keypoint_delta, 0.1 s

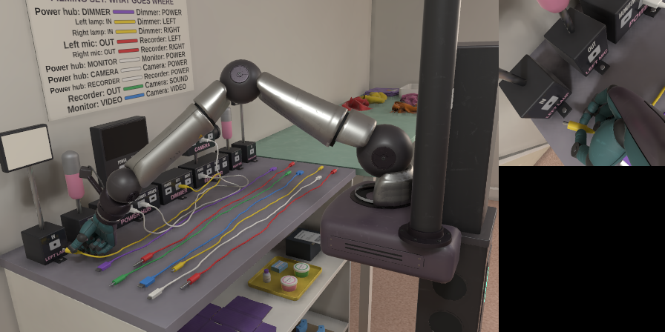R -447 492 926, -69 61 -39, -1 53 85, 1, tips 17 35 106, 19 56 108, 7 45 63, -10 43 55, -22 42 51. Base. Camera 519, -1 30 95, 100 5 0

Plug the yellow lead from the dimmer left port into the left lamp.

R503500491488499521494497510t500505497i501495497m500500500r500500500l500500500
